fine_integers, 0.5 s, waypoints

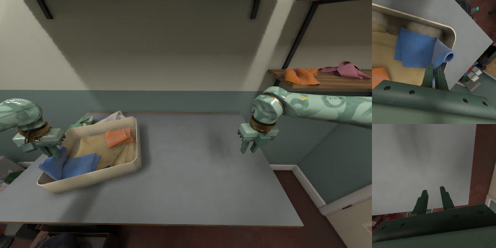R 461 -244 167, 0 0 -100, 8 -100 0, 30. L 459 537 136, -5 17 -98, -30 94 18, 7. Base. Head 0 40. Camera 153 0 557, 77 0 -64, 0 -100 0
46148,-24352,16733,31345,1193,-1,3049,45866,53719,13611,4810,-30727,-2732,744,0,0,0,10,6983

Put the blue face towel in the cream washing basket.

46192,-24421,16697,31350,1192,-2,3049,47371,48721,9111,4756,-30260,-4782,464,-31,-8,-2,9,6981
